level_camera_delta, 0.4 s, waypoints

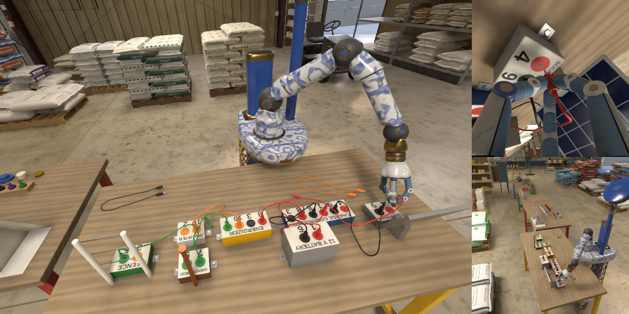R 547 624 527, 3 87 -49, 32 -47 -82, 10, tips 0 -12 146, 12 6 145, -12 6 145. Base. Camera 714, -3 60 80, 100 6 0

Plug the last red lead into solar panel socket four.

R498514501502500499490t501503498i484494491m515496492 B500500500
